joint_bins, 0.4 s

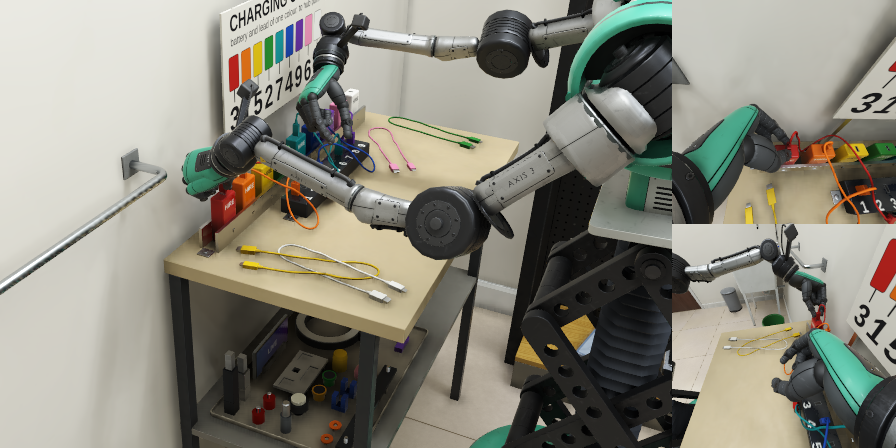R joints 65 7 -27 33 79 -97 -39, 542 -61 157, -59 27 -76, 42 91 0, 14, tips 15 26 124, 15 67 126, 6 43 74, -10 40 66, -21 39 59. L joints 44 16 -18 64 44 -55 34, 676 133 115, 7 -66 -75, -97 -22 10, 0, tips 10 -36 124, 16 -56 125, 7 -45 62, -10 -43 56, -22 -42 51. Torso joints 309. Base. Camera 17 1188 744, 33 -80 -50, -91 -40 4

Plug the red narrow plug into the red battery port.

128 128 128 128 128 128 128 38 128 128 128 128 128 128 128 128 128 128 128 128 128 128 128 127 128 128 129 128 128 128 0 128 128 128 128 128 128 128 128 128 128 128 128 128 128 128 128 128 128 128
